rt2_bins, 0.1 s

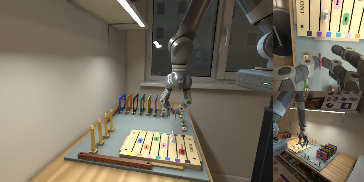R 448 -33 132, 0 0 -100, 97 -24 0, 0, tips 0 -8 174, 30 37 178, 0 14 176, -30 37 178. Base. Camera 652 612 361, -3 -98 -21, -100 3 1

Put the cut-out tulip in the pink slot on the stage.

0 138 144 128 128 128 128 255 128 128 128 128 128 128 128 128 128 128 128 128 128 128 128
